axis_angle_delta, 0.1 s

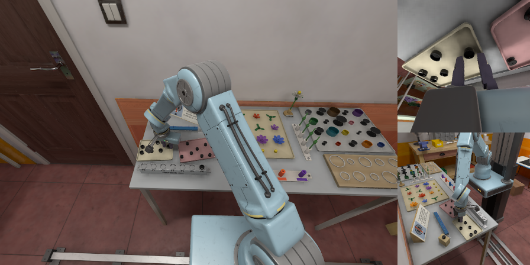R 486 351 27, 0 0 -100, -24 -97 0, 23. Base. Camera 16 186 698, 63 1 -77, 2 -100 0

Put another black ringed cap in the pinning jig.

position: 0.0 0.0 -0.2; gripper: 1.7
